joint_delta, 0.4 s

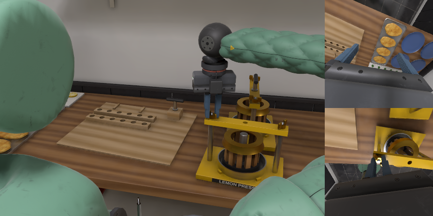R joints 117 57 -104 119 -74 91 51, 649 -262 182, 0 0 -100, 16 -99 0, 16. L joints 117 61 -92 105 108 -107 47, 697 376 317, 0 0 -100, 0 100 0, 110. Torso joints 551. Camera -158 -247 582, 89 14 -43, 15 -99 -2

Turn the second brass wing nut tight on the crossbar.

R511498488499505495623484 L501500500500500499500500
